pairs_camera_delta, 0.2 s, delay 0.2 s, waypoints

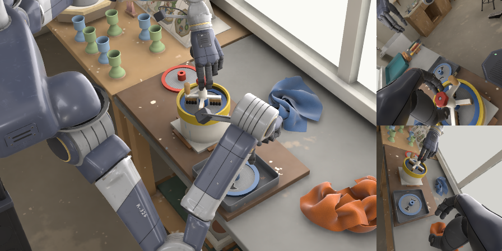R 141 52 1305, 6 71 70, 22 -69 69, 39, tips 15 20 124, 24 74 125, 7 74 125, -10 40 66, -21 39 60. L 38 -123 1633, 5 71 70, -23 -67 70, 35, tips 16 -21 124, 24 -72 125, 6 -71 125, -10 -42 59, -22 -40 54. Base. Camera 1253, -6 -72 -70

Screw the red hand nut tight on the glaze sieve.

R: position x=+0 y=+0 z=+0 grip=-1 thumb thumb_x=+0 thumb_y=+1 thumb_z=+0 index index_x=+0 index_y=-1 index_z=+0 middle middle_x=+0 middle_y=+0 middle_z=+0 ring ring_x=+0 ring_y=+1 ring_z=-1 little little_x=+0 little_y=+0 little_z=+0 | L: position x=-1 y=-1 z=+1 rotation rx=-2.6 ry=-29.4 rz=-29.9 grip=+1 thumb thumb_x=-1 thumb_y=+0 thumb_z=+0 index index_x=+0 index_y=-1 index_z=+0 middle middle_x=+0 middle_y=-1 middle_z=+1 ring ring_x=+0 ring_y=+2 ring_z=+6 little little_x=+1 little_y=+0 little_z=+4 | base forward=+0 left=+0 turn_left=+0.0
